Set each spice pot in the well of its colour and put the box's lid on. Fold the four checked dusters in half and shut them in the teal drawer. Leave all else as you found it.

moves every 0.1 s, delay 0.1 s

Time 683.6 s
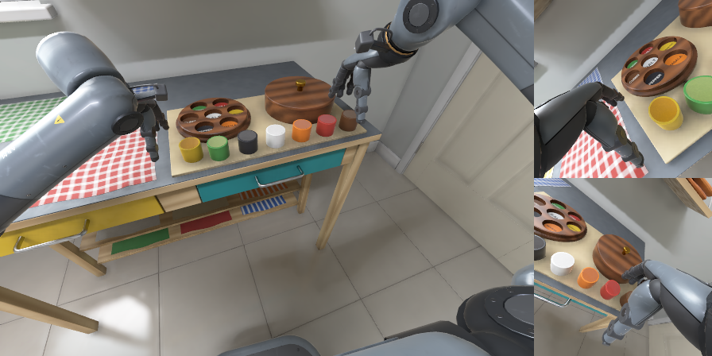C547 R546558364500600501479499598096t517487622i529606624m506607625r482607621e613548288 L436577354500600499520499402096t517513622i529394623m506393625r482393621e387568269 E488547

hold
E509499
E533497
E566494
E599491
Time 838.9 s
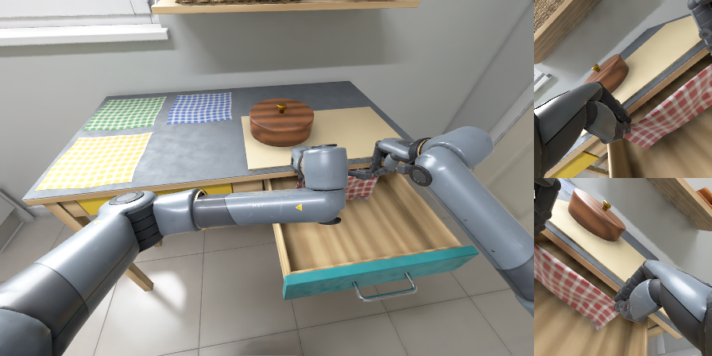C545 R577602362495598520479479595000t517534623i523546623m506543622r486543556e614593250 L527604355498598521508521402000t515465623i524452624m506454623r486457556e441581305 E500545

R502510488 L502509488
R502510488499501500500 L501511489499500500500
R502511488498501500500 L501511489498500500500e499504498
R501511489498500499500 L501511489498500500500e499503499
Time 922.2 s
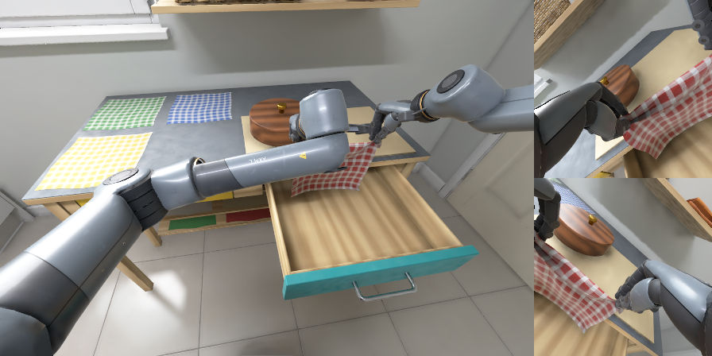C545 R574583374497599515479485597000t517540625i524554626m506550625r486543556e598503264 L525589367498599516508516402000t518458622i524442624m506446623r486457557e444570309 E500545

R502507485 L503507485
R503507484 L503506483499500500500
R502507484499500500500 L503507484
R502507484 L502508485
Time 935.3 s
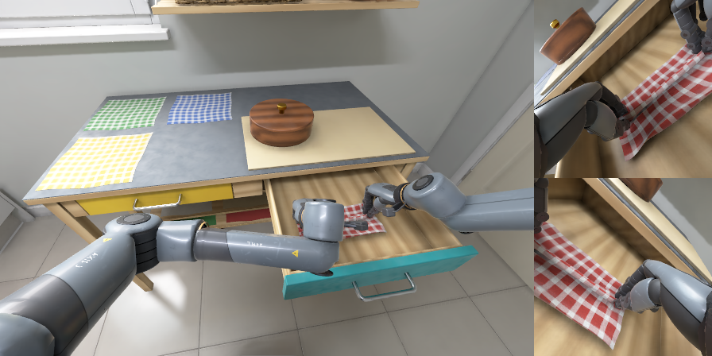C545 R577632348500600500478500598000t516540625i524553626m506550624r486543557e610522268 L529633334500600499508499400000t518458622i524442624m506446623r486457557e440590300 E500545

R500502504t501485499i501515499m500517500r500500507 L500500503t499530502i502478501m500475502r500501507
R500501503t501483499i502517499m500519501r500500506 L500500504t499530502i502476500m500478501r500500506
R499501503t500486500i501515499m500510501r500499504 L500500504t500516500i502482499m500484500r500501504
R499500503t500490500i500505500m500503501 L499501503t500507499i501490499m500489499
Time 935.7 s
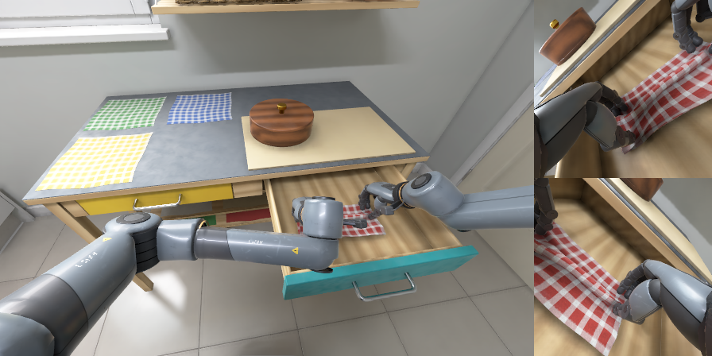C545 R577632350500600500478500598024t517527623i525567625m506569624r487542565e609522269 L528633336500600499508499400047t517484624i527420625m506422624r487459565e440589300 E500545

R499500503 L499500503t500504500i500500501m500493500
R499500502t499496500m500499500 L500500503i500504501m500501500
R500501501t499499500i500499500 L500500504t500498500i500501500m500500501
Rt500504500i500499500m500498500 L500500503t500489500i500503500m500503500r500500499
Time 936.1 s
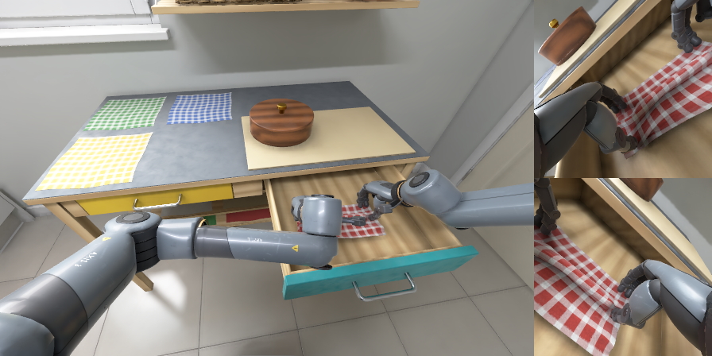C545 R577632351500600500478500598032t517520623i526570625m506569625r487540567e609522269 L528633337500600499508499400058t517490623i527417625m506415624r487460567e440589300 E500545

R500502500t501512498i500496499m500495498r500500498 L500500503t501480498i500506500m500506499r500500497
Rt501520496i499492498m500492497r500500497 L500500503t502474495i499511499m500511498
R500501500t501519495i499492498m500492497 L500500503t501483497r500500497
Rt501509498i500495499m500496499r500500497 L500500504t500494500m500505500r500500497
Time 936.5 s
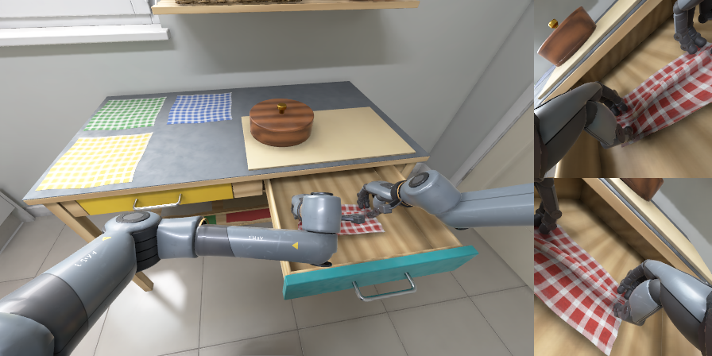C545 R577632351500600500478500598013t518534621i525564623m506563622r487540565e609522270 L528633338500600499508499400027t518468621i526425624m506423623r487460564e440589301 E500545

Rt500499501i500499500m500500501r500500497 L499500504t499502502i500502500m500502501r500500497
R500501500t499494503i500501501r500500497 L499500503t499505502r500500497
Rt499494502r500500497 L500500503r500500497
R500501500t499495502m500501501 L500500502t499503501i500500501r500499498
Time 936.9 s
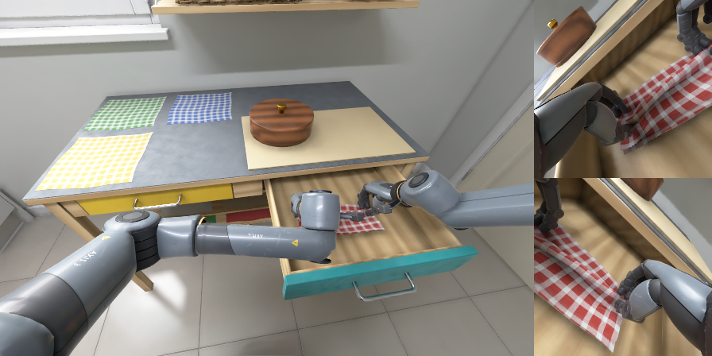C545 R577633351500600500478500598008t518536621i525562623m506561623r487540561e609523270 L528633340500600499508499400024t517468622i526428624m506427624r487460560e440589301 E500545

Ri500501501r500501499 Lt500503501r500499500
Rt500496501i500502501r500501501 Lr500499502
Rt500496501i500501501m500500501 Lr500500503
Rr500500503 Lr500500503
Lr500501503
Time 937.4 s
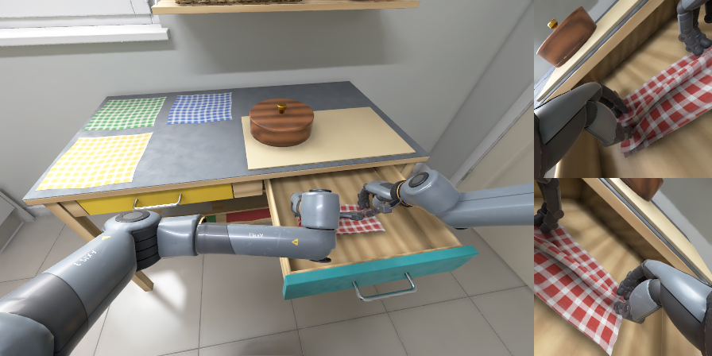C545 R577632351500600500478500598012t517534622i525562624m506562624r487541561e609523270 L528633340500600499508499400027t517471623i526428625m506427624r487459561e440589301 E500545

Rr500499503 Lt500501501m500500501
L500500501r500500502
R500500499 L500499502t500501500
R500498500t500497501r500500501 L500497503i500501500m500501500r500500501
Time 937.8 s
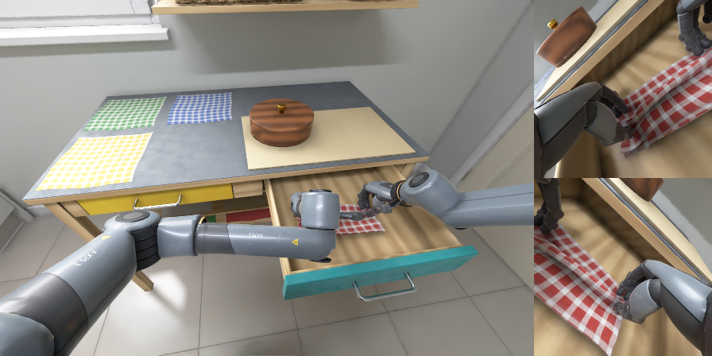C545 R577632351500600500478500598012t517533622i525561624m506561624r487540564e609523270 L528633340500600499508499400028t517471624i526428625m506427625r487460564e440589301 E500545

R500496500 L499496504501500500500
R500494500500501500500r500500501 L498495504
R500493502t500497500i500503500m500504500r500500502 L499494505501500500500r500500501
R499493503t500494500i501507500m500508500 L499494506501500500500t500506500i500499500r500500502
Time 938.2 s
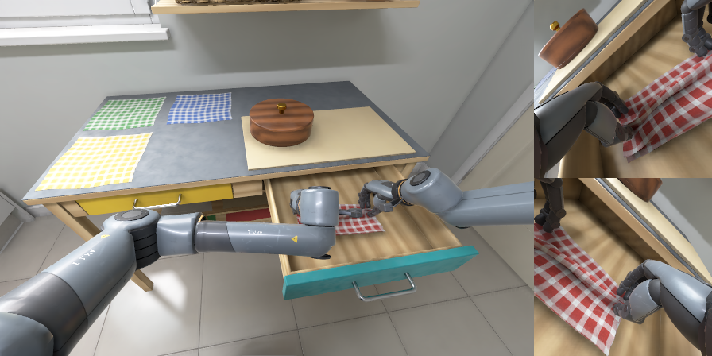C545 R577631351500600500479500598015t517530623i525563625m506562624r487540565e608521269 L528632342500600500508500400028t517472623i526429625m506427625r487460565e439588301 E500545

R499494505501500501500m500507500 L499496507501500500500t500512500i501494500m500495500
R499496506i500504500 L499496507501500500500t500514500i501491500m500491500
R500496506502500500500 L499496507502500500500i501492500
R499495506 L499496507m500496500
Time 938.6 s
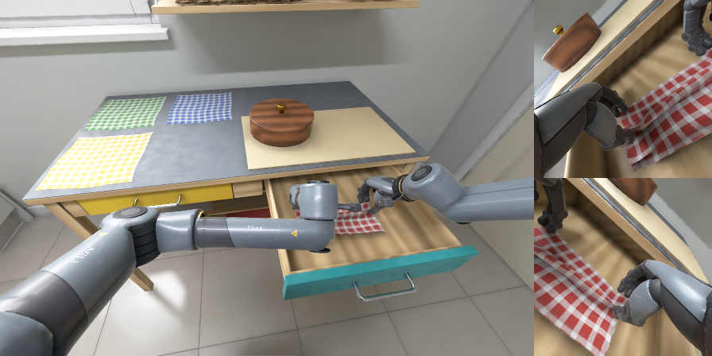C545 R576628353499600501479499598027t517525623i526569625m506569624r487540566e608520269 L527630345500600501508501400042t517482623i526423625m506423625r487460567e440587302 E500545

R499494505501500500500 L498496506501500500500
R499494504501500501500 L499495506501500500500
R500494503 L499493504
R500493502501500500500 L500492502501500500500
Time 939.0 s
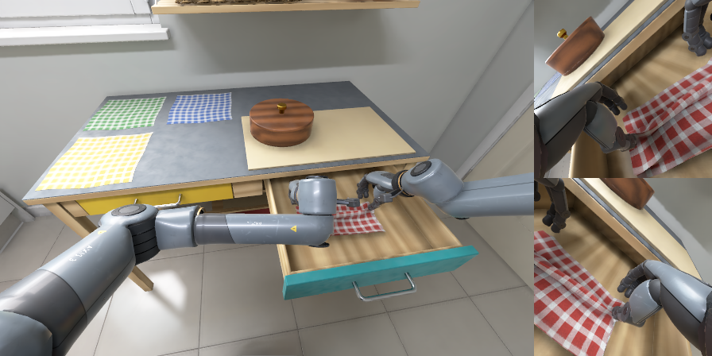C545 R576626355499600503479497598028t517525623i526569625m506569624r487540566e608520269 L527628348500600503508503400052t517487623i527419625m506419625r487460567e440586302 E500545

R500492501 L499492502
R500492501 L499492502501500500500
R499492501 L500491501
R499493500 L500492500
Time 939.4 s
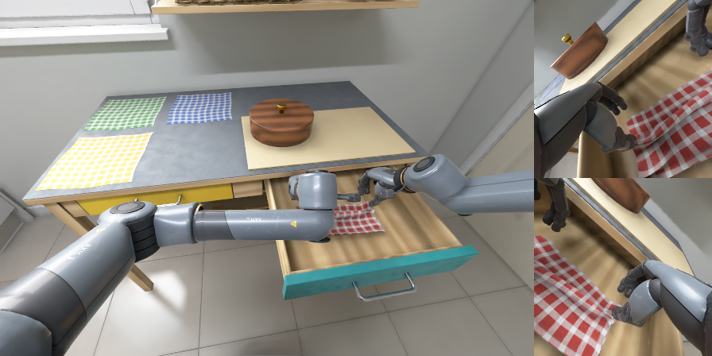C545 R576623356499600504479496598028t517525623i526569625m506569624r487540566e607518268 L527624349500600505508505400052t517487623i527419625m506419625r487460567e439585303 E500545

R499493501501500500500 L500493500
R500493501 L499493501501500500500
R501495501 L500494501
R500497501 L500496501
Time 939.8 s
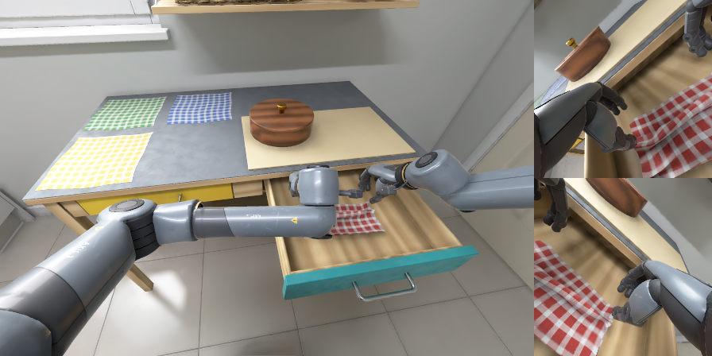C545 R576620356499600505479495598028t517525623i526569625m506569624r487540566e607516267 L527621349500600505508505400052t517487623i527419625m506419625r487460567e439584304 E500545

hold
R500499500 L500499500
hold
hold
R499501497 L500501497t500496500i500503500m500503500e500497502
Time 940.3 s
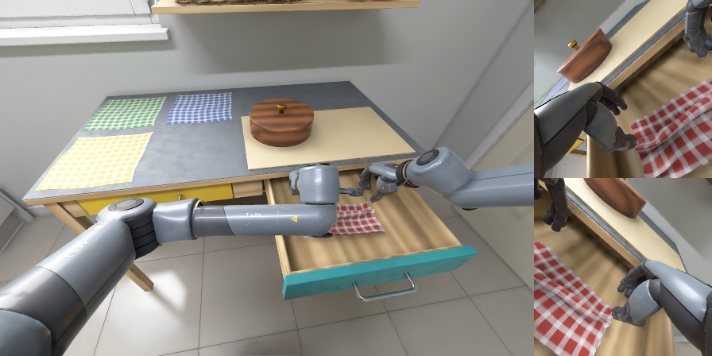C545 R576619357499600505479495598028t517525623i526569625m506569624r487540566e606515267 L527620349500600506508506400052t517487623i527419625m506419625r487460567e439583304 E500545

R499503494499500500500 L501503494499500500500t500494500i499508500m500509500
R498504491 L502504491t500494500i499507500m500505500
R497504490499500500500 L502505489498500500500t500496500i500505500m500505500
R498505489498500500500 L502505488t500497500i500504500m500504500
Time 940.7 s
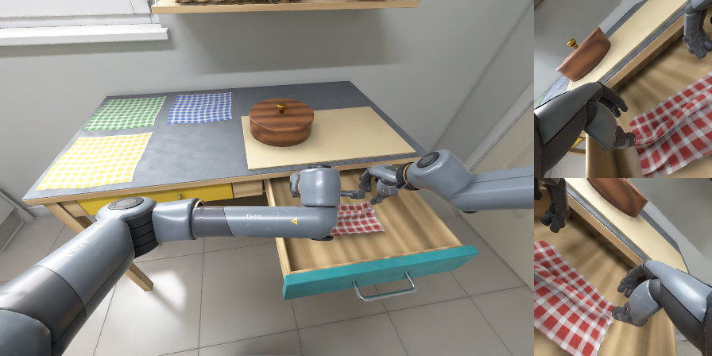C545 R575620354499600504479496598028t517525623i526569625m506569624r487540566e607515266 L527621347500600505508505400040t517482623i526425625m506425625r487460567e439583304 E500545

R498506489 L502506488499500500500t500497500
R498508491499500499500 L502508490498500500500t499500500i500501500m500501500
R498511493499500499500 L501510493t500493499i500504499m500504499r500500499
R499513495 L501513495499500500500t500499500i500501500m500501500r500501500
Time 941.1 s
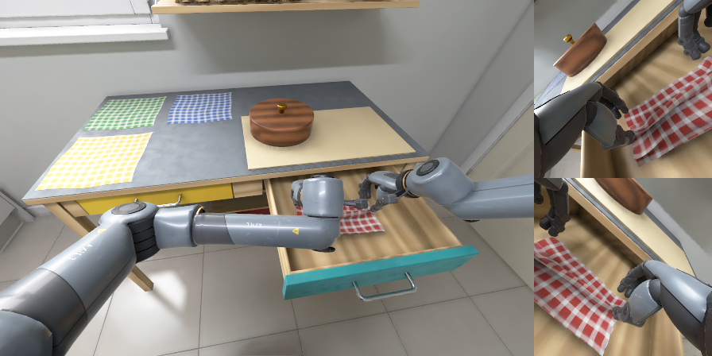C545 R575622350500600502479498598028t517525623i526569625m506569624r487540566e607515266 L528624342500600502508502400034t517479623i526429625m506429625r487460567e440585303 E500545

R500513498499500500500 L501514497t500496499i500503499m500503499r500500499
R500512499 L500513498499500500500t500501500i500499500m500499500r500500501
R499511499499500500500 L500511499
R500508499 L500508500t500501501i500498501
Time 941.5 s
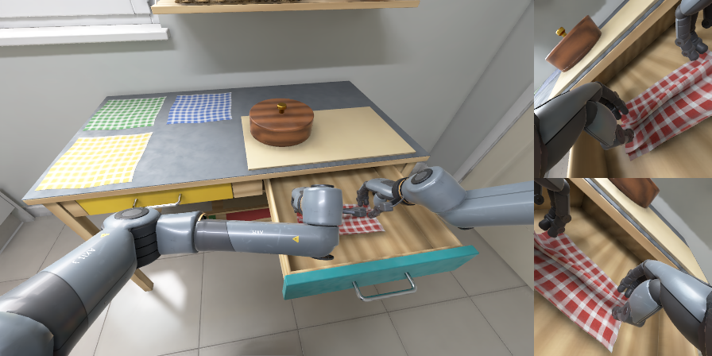C545 R574628348500600500479500598028t517525623i526569625m506569624r487540566e608518268 L528629341500600501508501400028t517476623i526431624m506431624r487460566e440588301 E500545

R500506499 L500506500t500501501
hold
hold
hold
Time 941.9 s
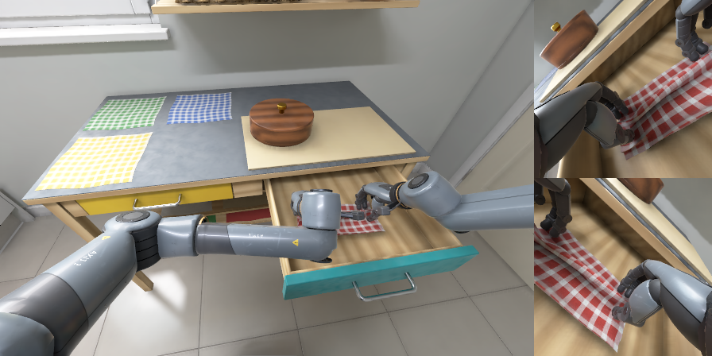C545 R574631348500600500479500598028t517525623i526569625m506569624r487540566e608520269 L528632340500600501508501400031t517477624i526429625m506430624r487460567e440589301 E500545

Rt500504500i500495500m500495500 Lt500494500i499506500m500504501
hold
Rt500504500i500495500 Lt500494500i499506500m500505500
Rt500503500i500495500m500495500 Lt500495500i499507500m500506500
Rt500503500i500495500m500495500 Lt500496500i499506500m500506500
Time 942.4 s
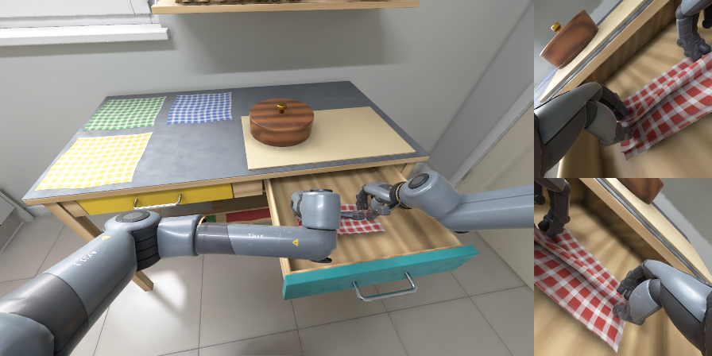C545 R574631348500600500479500598020t517528623i525565625m506565624r487540566e608520269 L528632340500600501508501400021t517472624i525435625m506434625r487460567e440589301 E500545

Rt500503500i500495500m500495500 Lt500495500i499507500m500506500
Rt500503500i500495500m500495500 Lt500495500i499507500m500506500
Rt500503500i500495500m500495500 Lt500495500i499507500m500506500
Rt500503500i500495500m500495500 Lt500495499i499508499m500506499
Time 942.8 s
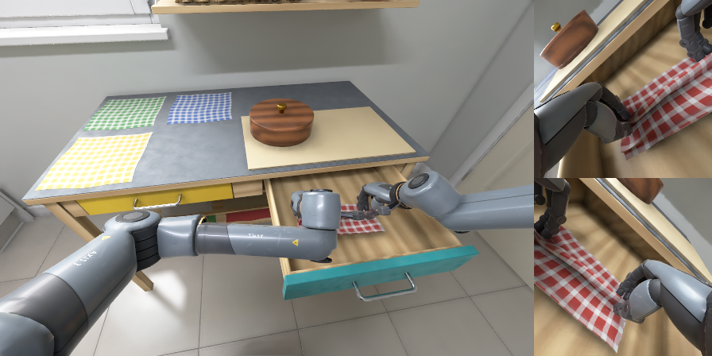C545 R574631348500600500479500598011t517531623i525559625m506559625r487540566e608520269 L528632340500600501508501400008t517466624i524443625m506441625r487460567e440589301 E500545

Rt500504500i499494500m500495500 Lt500495499i499507498m500506499
Ri499494500m500495500 Lt500495500m500506500
Rt500504500i499494499m500495500 Lt500498500m500505500
Rt500504500i500495499m500495500 Li500502499m500501499
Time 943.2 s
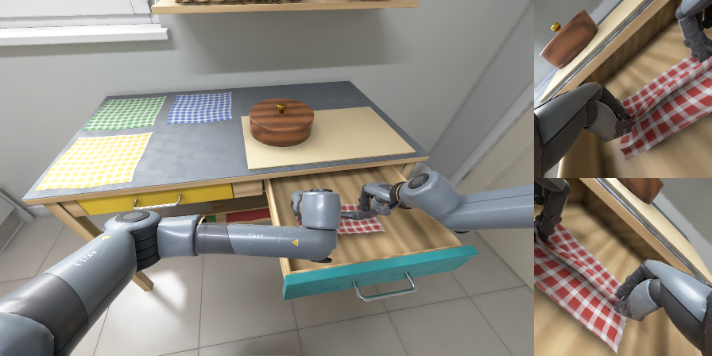C545 R574631348500600500479500598001t517535623i524553625m506553625r487540566e608520269 L528632340500600501508501400000t517464624i524448625m506448625r487460567e440589301 E500545

Rt500505500m500496500 Lt502485495i499509497m500507496r500500498
Rt500506500 Lt503473489i499515495m500512493r500500497
Rt500509497i500494498m500495497 Lt505465483i498519491m500516490
Rt502521492i499487495m500489494r500500498 Lm500515491r500500497
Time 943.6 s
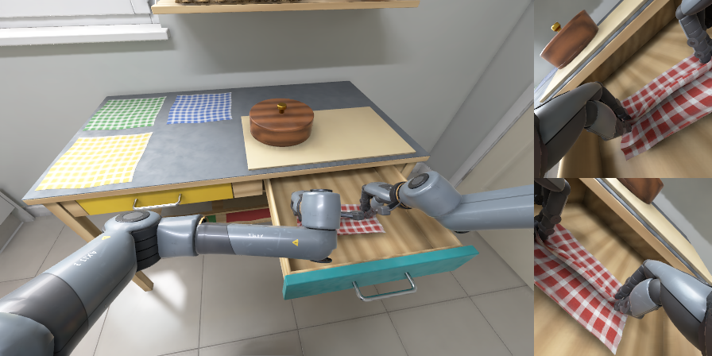C545 R574631348500600500479500598000t517536625i524551625m506550626r487540566e608520269 L528632340500600501508501400000t516464624i524449625m506450625r487460565e440589301 E500545

Rt504532485i498481492m500484490r500500497 Li498519491m500515491r500500497
Rt505535484i498480491m500483490 Lr500500497
Rt505535483r500500497 Lr500500497
Rr500500497 Lr500500497
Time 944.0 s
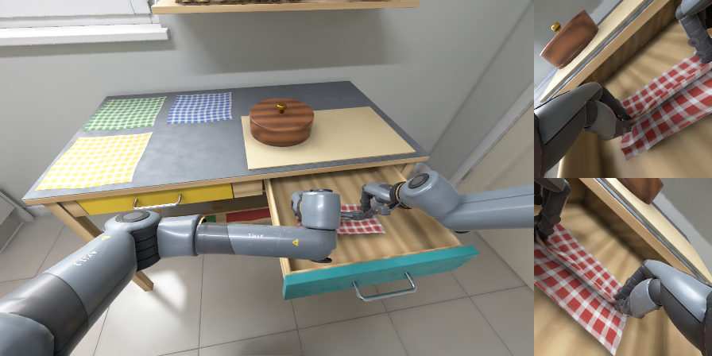C545 R574631348500600500479500598000t516536624i524550625m506548625r487540564e608520269 L528632340500600501508501400000t516463624i524449625m506450624r487460562e440589301 E500545

hold
Rr500500497 Lr500499497
hold
Rr500501497
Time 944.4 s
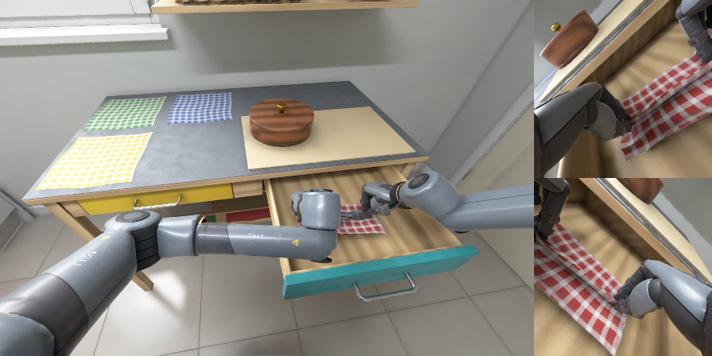C545 R574631348500600500479500598000t516537624i524549625m506548625r487540561e608520269 L528632340500600501508501400000t516463624i524449625m506450624r487459559e440589301 E500545

Lr500499499
Rr500501498 Lr500498499
Rr500501499
Rr500501499
Rr500501499
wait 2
R500497499 L500497499
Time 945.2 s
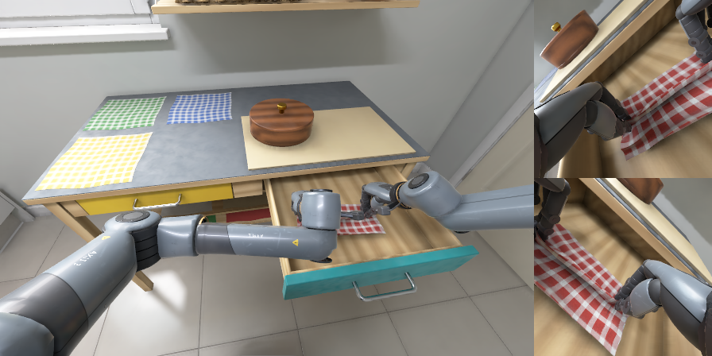C545 R574631348500600500479500598000t516537624i524549625m506548625r486543556e608520269 L528632340500600501508501400000t516463624i524449625m506450624r486457556e440589301 E500545

R500492499501500500500 L500492498
R500488498e499491494 L500488498501500500500
R501485497502500501500e499489492 L501485497502500500500e500493504
R501484497e500490491 L501484497502500500500
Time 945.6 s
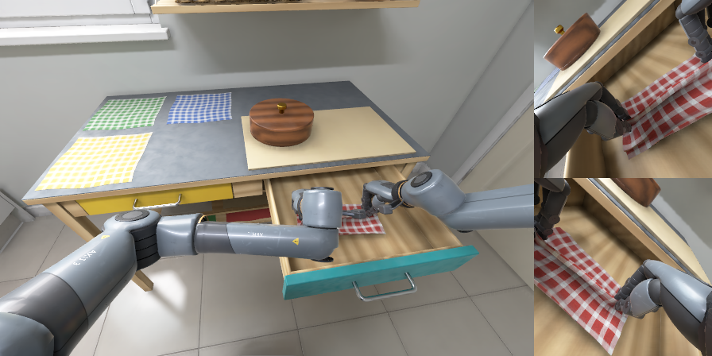C545 R574628348500600501479499598000t515537624i524549624m506548625r486543556e608518267 L528629340500600501508501400000t516463624i524449625m506450624r486457556e440588301 E500545

R501485497501500500500 L501484497
R501485497501500500500 L501484498502500501500
R500485497502500500500 L501485498
R500488498 L500489498501500500500
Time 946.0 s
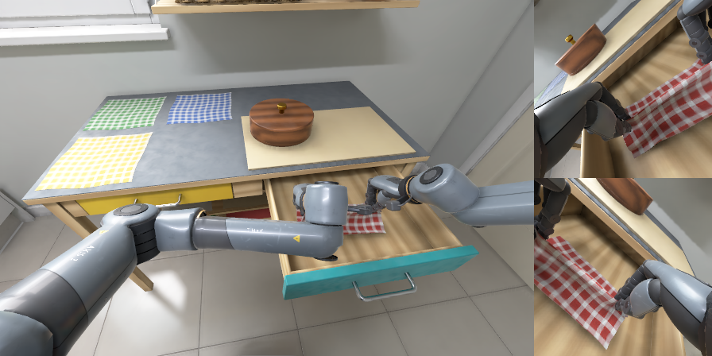C545 R575621346499600503479497598000t515537624i524549624m506548625r486543556e608513262 L529622339499600504508504400000t516463624i524449625m506450624r486457556e440585303 E500545

R500492499 L500493498
hold
R500499500 L500499500
hold
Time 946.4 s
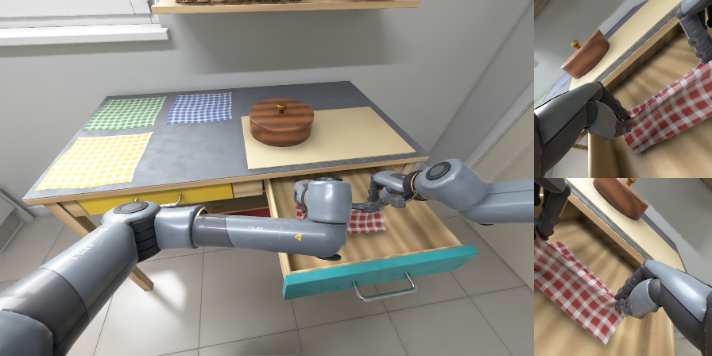C545 R575617346499600505479495598000t515537624i524549624m506548625r486543556e608511260 L529619338500600505508505400000t516463624i524449625m506450624r486457556e441585303 E500545

hold
R500494498501500501500 L500494497501500500500
R501487495 L501487495502500500500
R501481493502500500500 L501481493502500500500
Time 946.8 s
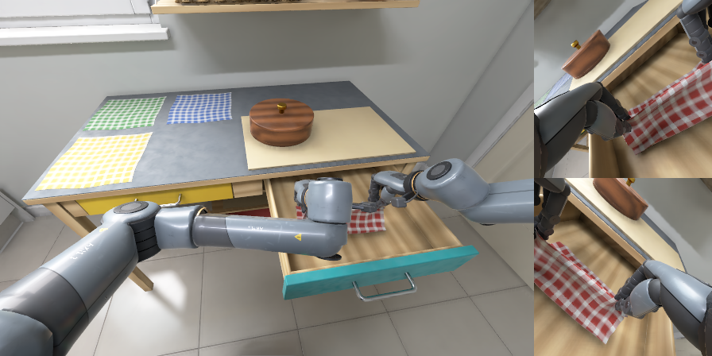C545 R575617345499600505479495598000t515537624i524549624m506548625r486543556e608511259 L529618338499600506508506400000t516463624i524449625m506450624r486457556e441585303 E500545

R501478492503500500500 L501477492503500501500
R502475491503500501500 L501475491503500501500e504491505
R503475490502500501500 L502475491503500500500e505490505
R502475490502500500500 L502475490503500500500
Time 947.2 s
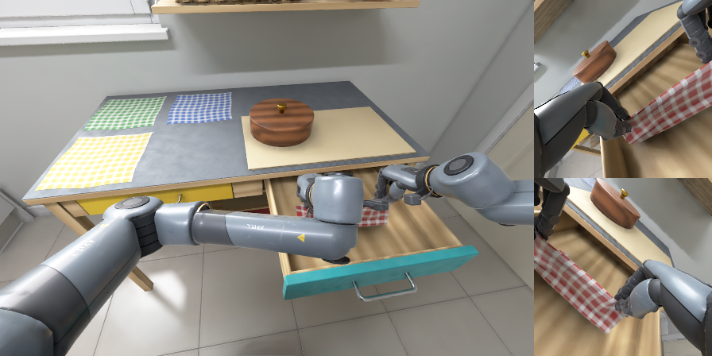C545 R576607342498600509479491597000t515537624i524549624m506548625r486543556e609506250 L529608335499600510508510401000t516463624i524449625m506450624r486457556e442582305 E500545

R502474490503500500500 L501474489503500501500
R502474489503500501500 L501475488503500501500e507489505
R502475488503500501500 L503475488503500500500e503473511
R503476487504500501500 L503475487503500500500e500454516
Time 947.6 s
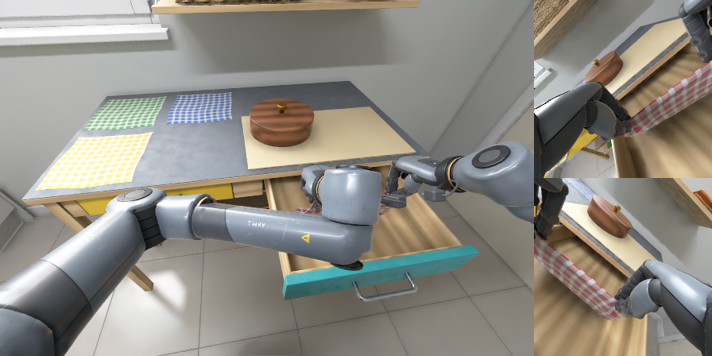C545 R577596338497599513479486597000t515537624i524549624m506548625r486543556e607502239 L530598330499599514508515401000t516463624i524449625m506450624r486457556e445578306 E500545

R502476486504499501500 L502476485504500501500e501446515
R502476485504499501500 L502476484504500501500e504450510
R503477484503500501500m500484489 L502476484504500501500e506453506
R502479486503500501500e493501470 L502479485503500500500e506459503
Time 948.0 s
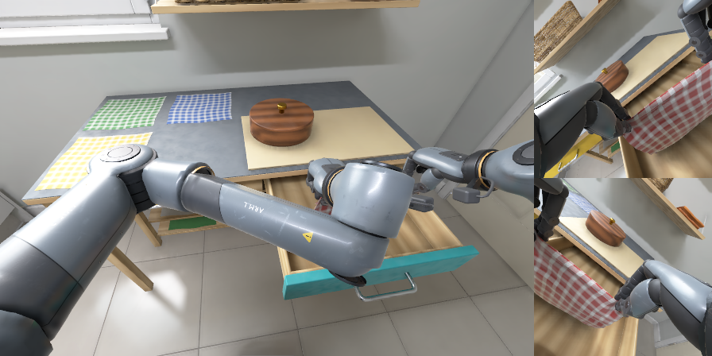C545 R578585332495598520479480596000t515537624i524549624m506548625r486543556e605501224 L531587324498598521508521402000t516463624i524449625m506450624r486457556e446557312 E500545

R501481488503500500500e495502474 L502482487503500500500e505466500
R501485491503500500500e499505479 L502485490e505472499
R501491493e502510484 L501490493501500501500e504482499
R501495497e503507493 Le502490499
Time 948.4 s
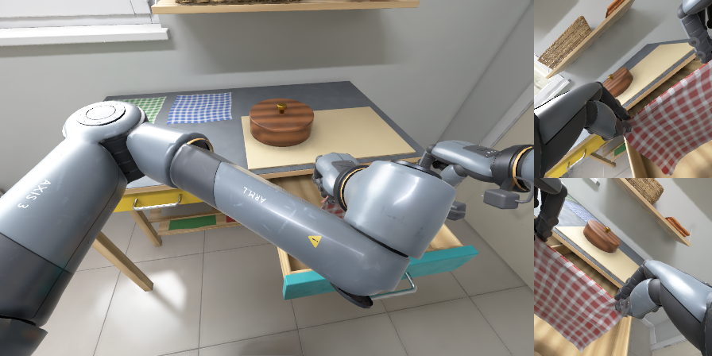C545 R578577326495597524480475595000t515537624i524549624m506548625r486543556e603503213 L532579319498597525508525404000t516463624i524449625m506450624r486457556e448542313 E500545

Re501502497 L500499499
R500500500
hold
L500500500501500500500
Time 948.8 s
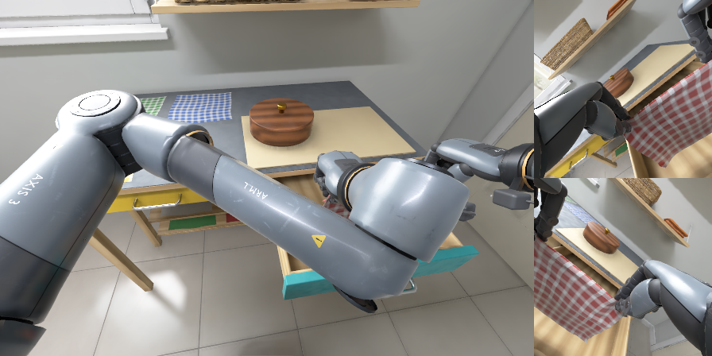C545 R578576325495597524480475595000t515537624i524549624m506548625r486543556e603504210 L532578318497597526507526404000t516463624i524449625m506450624r486457556e449539312 E500545

hold
hold
hold
hold
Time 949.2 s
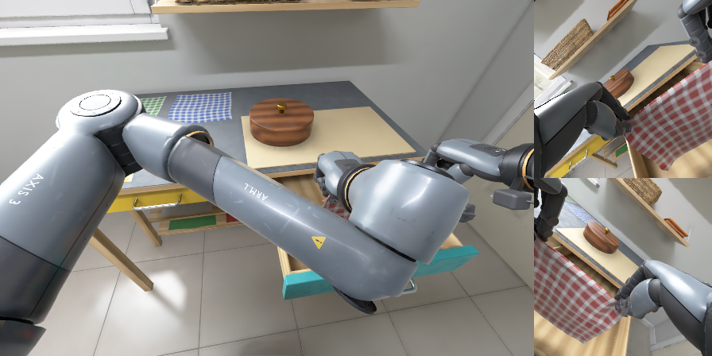C545 R578576325495597524480475595000t515537624i524549624m506548625r486543556e603504211 L532578318497596526507526404000t516463624i524449625m506450624r486457556e449539312 E500545

hold
hold
hold
hold
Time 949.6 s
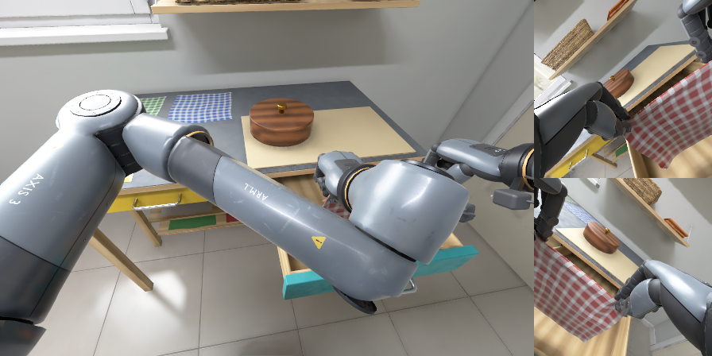C545 R579576325495597524480475595000t515537624i524549624m506548625r486543556e603504211 L532578318497596526507526404000t516463624i524449625m506450624r486457556e449539312 E500545

hold
hold
hold
hold
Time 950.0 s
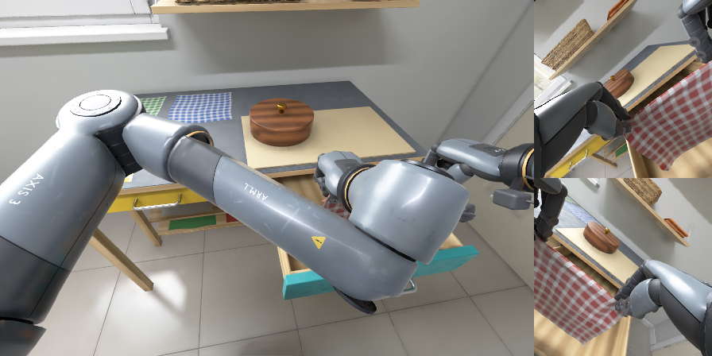C545 R579576325495597524480475595000t515537624i524549624m506548625r486543556e603504211 L532578318497596526507526404000t516463624i524449625m506450624r486457556e449539312 E500545

hold
hold
hold
hold
Re506506499
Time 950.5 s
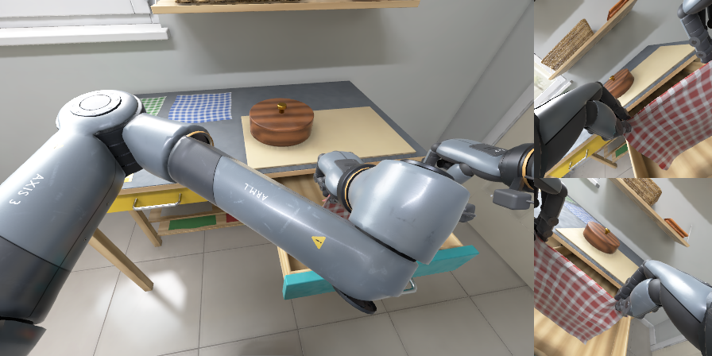C545 R579576325495597524480475595000t515537624i524549624m506548625r486543556e603504211 L532578318497596526507526404000t516463624i524449625m506450624r486457556e449539312 E500545

Re510512498
Re510513498
Re510514498
Re511515498 L500499500
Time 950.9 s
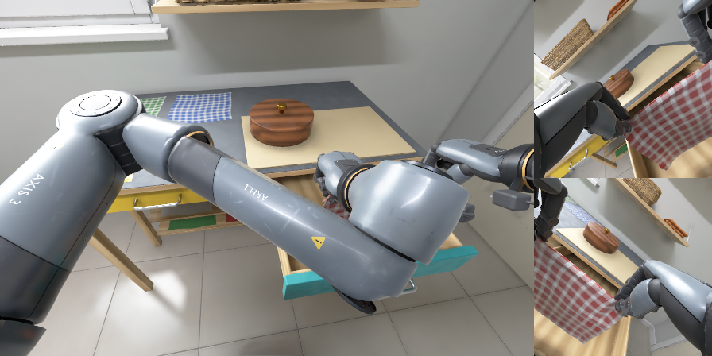C545 R579576325495597525480475595000t515537624i524549624m506548625r486543556e606508210 L532578318497596526507526404000t516463624i524449625m506450624r486457556e449540312 E500545

Re511517498
Re510516498
hold
hold
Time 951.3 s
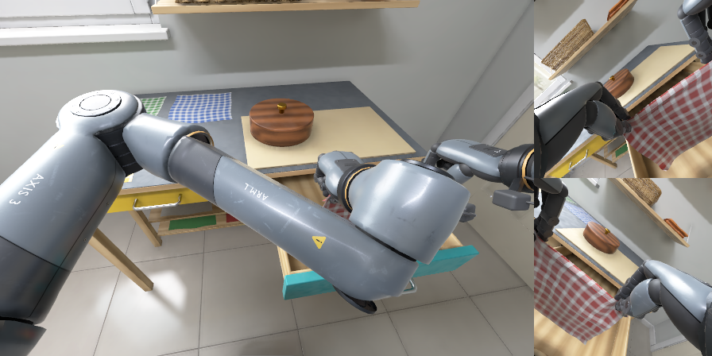C545 R579576325495597525480475595000t515537624i524549624m506548625r486543556e611515209 L532578318497596526507526404000t516463624i524449625m506450624r486457556e449539312 E500545

hold
hold
hold
R501500496 L501501496499500499500
R501501491499500500500 L501501491498500499500e503496499
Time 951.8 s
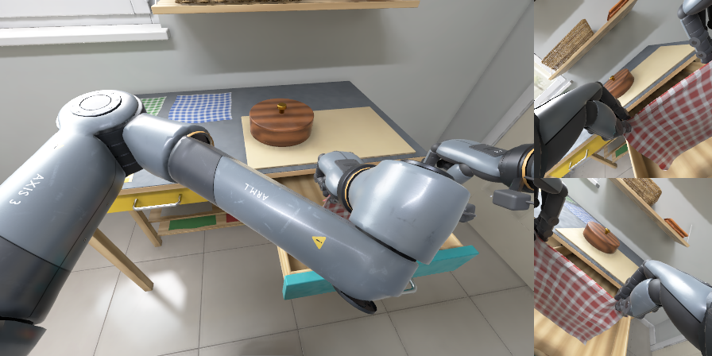C545 R579576325495597524480475595000t515537624i524549624m506548625r486543556e611516209 L532578318497596526507526404000t516463624i524449625m506450624r486457556e449539312 E500545

R502501487498500500500 L502502486497500500500e504489499
R503503485498499499500 L503503485497500500500e506486498
R503507490498499499500 L502508490497500500500e504489498
R501512497498500500500 L501512497e501493499
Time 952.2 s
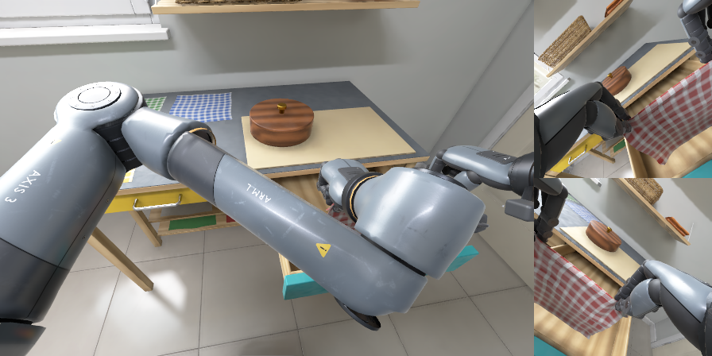C545 R580577320495597522479477595000t515537624i524549624m506548625r486543556e609517204 L533579313498597523508523403000t516463624i524449625m506450624r486457556e451536312 E500545

R499515504 L500514505499500499500e497491499
R499516509 L498515510e495487498
R498515511 L498516511e494486498
R498515511 L498515512e497486497
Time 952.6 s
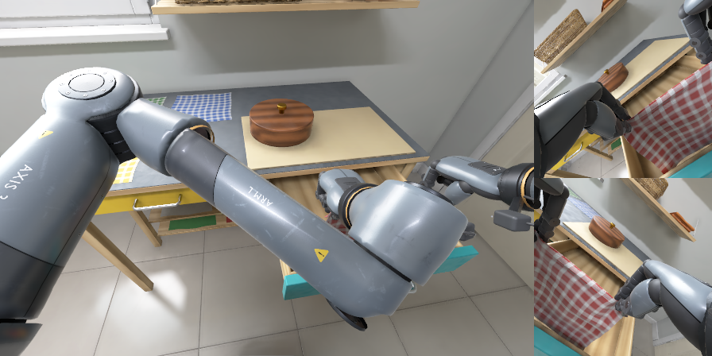C545 R580583321495598521479479595000t515537624i524549624m506548625r486543556e611516208 L533585314499598521508521403000t516463624i524449625m506450624r486457556e451532311 E500545

R498515512e505492523 L498514512499500500500e498487497
R499514513499500499500e502487526 L498514512e497494499
R498514512e500486527 L497514513e496502501
R498513513e498487527 L497513514
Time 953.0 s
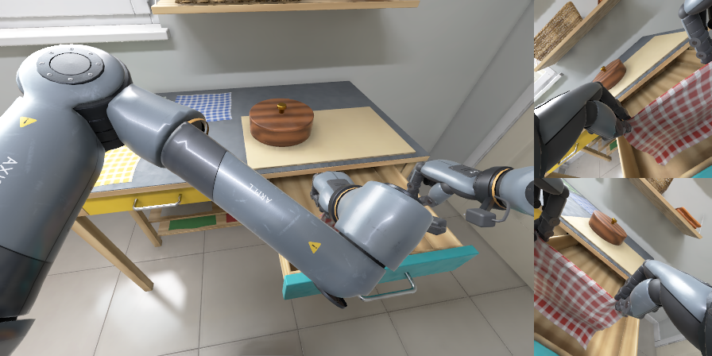C545 R579590327496598520479480596000t515537624i524549624m506548625r486543556e613513218 L532591319499598520508520402000t516463624i524449625m506450624r486457556e450527310 E500545

R498513513500500500500e498489527 L498514514499501500500
R498514513e498492527 L498514513
R498514513 L497514513
R498514513499500500500 L498513513499500500500
